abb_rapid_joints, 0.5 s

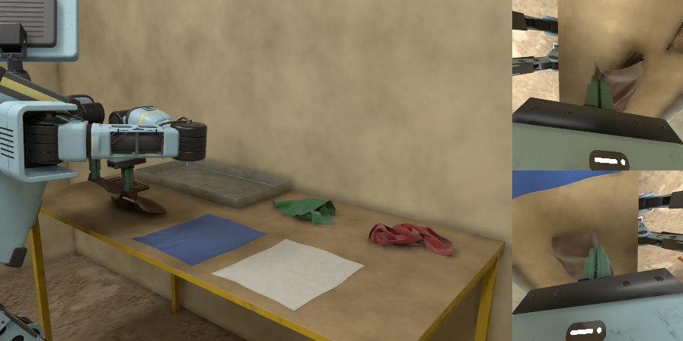R joints 112 35 -87 127 87 -93 2, 372 -107 922, 0 1 -100, -100 0 0, 2. L joints 113 29 -87 124 88 -93 5, 370 77 928, 0 -1 -100, 100 0 0, 2. Torso joints 406. Base. Camera -471 -1357 1366, 73 63 -26, 65 -76 1
T_ROB_R: MoveAbsJ [112.1,34.5,-86.6,127.0,87.3,-92.6,2.2], vmax, fine, tool0;
T_ROB_R: g_MoveTo 2.0;
T_ROB_L: MoveAbsJ [113.4,28.9,-86.8,124.3,88.5,-92.5,5.4], vmax, fine, tool0;
T_ROB_L: g_MoveTo 2.1;
Set_torso [405.6];
Set_base [0.0,0.0,0.0];

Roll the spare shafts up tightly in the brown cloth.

T_ROB_R: MoveAbsJ [112.4,33.2,-86.3,127.6,87.7,-93.0,4.1], vmax, fine, tool0;
T_ROB_R: g_MoveTo 0.0;
T_ROB_L: MoveAbsJ [113.6,30.0,-86.5,125.7,88.9,-92.8,5.7], vmax, fine, tool0;
T_ROB_L: g_MoveTo 0.0;
